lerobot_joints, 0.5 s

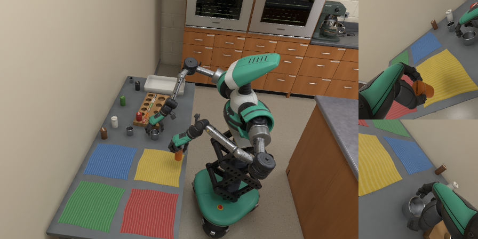R joints -67 147 63 102 62 -52 73, 564 -60 54, -1 0 -100, 98 18 -1, 70, tips 15 4 125, 24 89 126, 6 88 126, -10 40 66, -21 39 60. L joints 95 77 -73 127 74 -73 41, 471 241 183, 0 0 -100, -98 17 1, 33, tips 15 -20 124, 23 -67 125, 6 -68 125, -10 -43 56, -22 -42 51. Torso joints 229. Base. Camera 700 1223 1190, -17 -76 -62, -98 16 7
{"right_j1.pos": -66.6, "right_j2.pos": 146.9, "right_j3.pos": 62.9, "right_j4.pos": 102.0, "right_j5.pos": 61.8, "right_j6.pos": -52.3, "right_j7.pos": 72.9, "right_grip.pos": 73, "right_thumb_x.pos": 14.9, "right_thumb_y.pos": 4.0, "right_thumb_z.pos": 124.5, "right_index_x.pos": 23.9, "right_index_y.pos": 89.2, "right_index_z.pos": 125.6, "right_middle_x.pos": 6.2, "right_middle_y.pos": 88.5, "right_middle_z.pos": 125.6, "right_ring_x.pos": -9.8, "right_ring_y.pos": 40.0, "right_ring_z.pos": 66.1, "right_little_x.pos": -21.0, "right_little_y.pos": 39.3, "right_little_z.pos": 59.8, "left_j1.pos": 95.3, "left_j2.pos": 77.4, "left_j3.pos": -73.5, "left_j4.pos": 126.6, "left_j5.pos": 74.1, "left_j6.pos": -73.2, "left_j7.pos": 41.0, "left_grip.pos": 34, "left_thumb_x.pos": 14.8, "left_thumb_y.pos": -19.9, "left_thumb_z.pos": 124.3, "left_index_x.pos": 23.5, "left_index_y.pos": -66.7, "left_index_z.pos": 124.8, "left_middle_x.pos": 6.4, "left_middle_y.pos": -68.3, "left_middle_z.pos": 125.3, "left_ring_x.pos": -10.5, "left_ring_y.pos": -42.9, "left_ring_z.pos": 56.0, "left_little_x.pos": -22.1, "left_little_y.pos": -42.1, "left_little_z.pos": 50.9, "t1.pos": 228.8, "forward.pos": 0.0, "left.pos": 0.0, "turn_left.pos": 0.0}

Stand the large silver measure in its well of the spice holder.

{"right_j1.pos": -66.6, "right_j2.pos": 146.8, "right_j3.pos": 62.9, "right_j4.pos": 102.0, "right_j5.pos": 61.8, "right_j6.pos": -52.3, "right_j7.pos": 73.0, "right_grip.pos": 57, "right_thumb_x.pos": 15.0, "right_thumb_y.pos": 11.6, "right_thumb_z.pos": 124.5, "right_index_x.pos": 23.8, "right_index_y.pos": 81.5, "right_index_z.pos": 125.6, "right_middle_x.pos": 6.1, "right_middle_y.pos": 78.9, "right_middle_z.pos": 125.6, "right_ring_x.pos": -9.9, "right_ring_y.pos": 40.0, "right_ring_z.pos": 66.2, "right_little_x.pos": -20.7, "right_little_y.pos": 39.3, "right_little_z.pos": 59.8, "left_j1.pos": 95.4, "left_j2.pos": 77.4, "left_j3.pos": -73.4, "left_j4.pos": 126.6, "left_j5.pos": 74.1, "left_j6.pos": -73.2, "left_j7.pos": 41.0, "left_grip.pos": 18, "left_thumb_x.pos": 16.3, "left_thumb_y.pos": -37.8, "left_thumb_z.pos": 120.3, "left_index_x.pos": 22.0, "left_index_y.pos": -58.0, "left_index_z.pos": 122.2, "left_middle_x.pos": 6.1, "left_middle_y.pos": -58.6, "left_middle_z.pos": 122.1, "left_ring_x.pos": -9.8, "left_ring_y.pos": -42.4, "left_ring_z.pos": 55.8, "left_little_x.pos": -21.7, "left_little_y.pos": -42.1, "left_little_z.pos": 50.9, "t1.pos": 228.9, "forward.pos": 0.0, "left.pos": 0.0, "turn_left.pos": 0.0}
